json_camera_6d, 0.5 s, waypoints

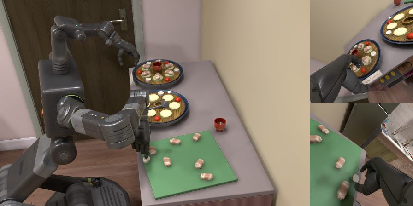R -35 198 1451, 5 81 58, 1 58 -81, 24, tips 15 20 124, 15 74 125, 6 43 74, -10 40 66, -21 39 60. L -142 -220 1948, 5 82 58, -100 7 -2, 62, tips 15 -8 124, 24 -85 126, 6 -86 126, -10 -40 66, -22 -39 60. Base. Camera 1063, -5 -81 -58
{"right": {"position": [-0.035, 0.198, 1.451], "rotation": [0.999, -0.042, -0.019, 0.009, 0.581, -0.814], "gripper": 0.024, "thumb": [0.015, 0.020, 0.124], "index": [0.015, 0.074, 0.125], "middle": [0.006, 0.043, 0.074], "ring": [-0.010, 0.040, 0.066], "little": [-0.021, 0.039, 0.060]}, "left": {"position": [-0.142, -0.220, 1.948], "rotation": [0.052, 0.575, -0.816, -0.998, 0.069, -0.015], "gripper": 0.062, "thumb": [0.015, -0.008, 0.124], "index": [0.024, -0.085, 0.126], "middle": [0.006, -0.086, 0.126], "ring": [-0.010, -0.040, 0.066], "little": [-0.022, -0.039, 0.060]}, "base": [0.000, 0.000, 0.000]}

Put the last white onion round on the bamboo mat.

{"right": {"position": [-0.033, 0.225, 1.468], "rotation": [0.999, -0.040, -0.029, 0.000, 0.580, -0.815], "gripper": 0.024, "thumb": [0.015, 0.020, 0.124], "index": [0.015, 0.074, 0.125], "middle": [0.006, 0.043, 0.074], "ring": [-0.010, 0.040, 0.066], "little": [-0.021, 0.039, 0.060]}, "left": {"position": [-0.142, -0.220, 1.949], "rotation": [0.052, 0.576, -0.816, -0.998, 0.068, -0.016], "gripper": 0.062, "thumb": [0.015, -0.007, 0.124], "index": [0.024, -0.085, 0.126], "middle": [0.006, -0.086, 0.126], "ring": [-0.010, -0.040, 0.066], "little": [-0.021, -0.039, 0.060]}, "base": [0.000, 0.000, 0.000]}
